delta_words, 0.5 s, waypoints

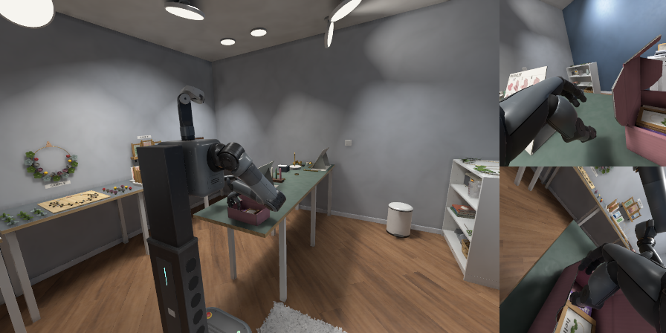R -127 552 1338, 10 97 22, -81 -5 58, 48, tips 17 14 123, 26 77 125, 6 80 125, -16 81 121. L -127 492 1590, 51 77 -38, -86 43 -29, 55, tips 17 -11 124, 27 -83 125, 6 -83 125, -16 -83 121. Base. Camera 649, -1 20 98, 100 4 0

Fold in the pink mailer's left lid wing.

R right 3 down 14 near 1 tipnear 2 tipright 1 open 7t500499500i501515500 L right 37 down 10 near 51 ccw 1 open 15t499507500i501493500m500493500r499493500
